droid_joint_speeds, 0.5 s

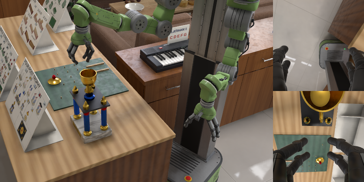R joints 18 12 88 18 114 151 117, 551 -364 1108, 5 -7 -100, 94 -33 7, 41, tips 19 -30 146, 18 27 146, -18 28 147, -18 -28 147. L joints 10 -27 48 95 113 156 -167, 383 251 901, 0 0 -100, 0 -100 0, 126, tips 18 74 147, 18 -74 147, -18 -74 147, -18 74 147. Torso joints 761. Base. Camera 1532 731 1956, -65 -49 -58, -63 78 4

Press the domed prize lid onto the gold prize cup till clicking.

[0.42, -0.21, -0.11, 0.30, 0.26, -0.38, -0.66, 0.76, 0.000, 0.005, -0.001, 0.000, -0.009, -0.002, 0.000, -0.009, -0.002, 0.000, 0.010, -0.002, 0.00, -0.04, 0.08, -0.03, -0.02, 0.02, -0.02, 0.00, 0.000, 0.000, 0.000, 0.000, 0.000, 0.000, 0.000, 0.000, 0.000, 0.000, 0.000, 0.000, -0.008, 0.000, 0.000, 0.000]
